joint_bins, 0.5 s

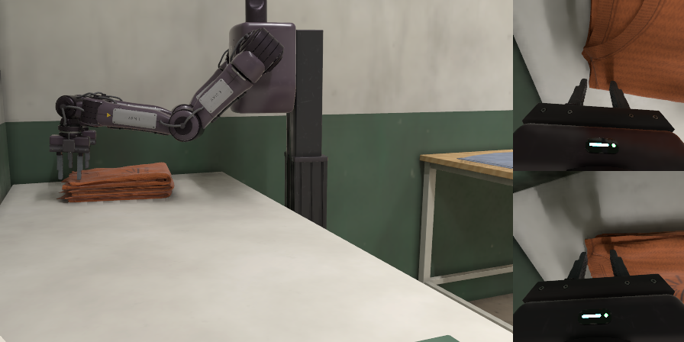R joints 43 -5 -3 58 -10 -97 -80, 661 -153 81, 6 1 -100, -99 -8 -7, 42. L joints 42 -10 -12 59 -2 -98 -67, 645 73 81, 7 1 -100, -99 -9 -7, 42. Torso joints 745. Base. Camera 307 1623 341, -15 -97 -16, -99 15 0

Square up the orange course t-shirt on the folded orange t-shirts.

129 128 128 127 128 124 128 79 128 127 130 128 128 123 127 79 128 128 128 128
